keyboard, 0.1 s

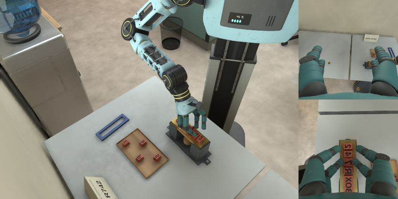R 133 736 486, 34 82 -45, -79 -1 -61, 32, tips 19 -24 131, 19 24 131, -19 17 132, -19 -19 132. L 385 328 329, -59 61 -53, -68 -1 74, 112, tips 19 66 131, 19 -66 131, -19 -66 131, -19 66 131. Base. Camera 882, -4 75 66, 100 6 0

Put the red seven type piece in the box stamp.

R> f2 x1
